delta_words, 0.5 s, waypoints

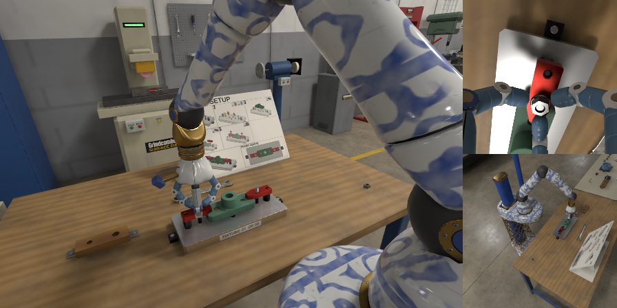R -99 380 510, 1 100 -1, -17 1 99, 27, tips 0 -21 133, 19 11 133, -18 11 133. Base. Camera 449, -2 41 91, 100 4 0

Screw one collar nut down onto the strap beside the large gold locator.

R right 0 ccw 66 tipleft 1 close 1t500500500i500500500m500500500 B500500500
